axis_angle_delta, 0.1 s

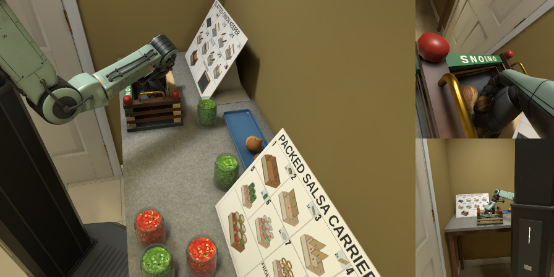R 144 478 50, 19 14 -97, -91 41 -12, 43, tips 20 25 148, 30 86 150, 8 87 150, -14 52 68. Base. Camera 674 -303 711, -28 68 -68, 91 40 2

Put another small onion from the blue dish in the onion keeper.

position: 0.0 0.0 0.0; rotation: 0.97 -0.13 -0.21 0.2; gripper: 4.2; thumb: 0.0 -0.1 0.0; index: 0.1 0.0 0.0; middle: 0.0 0.1 0.0; ring: 0.0 -0.1 0.0
base: 0.0 0.0 0.0
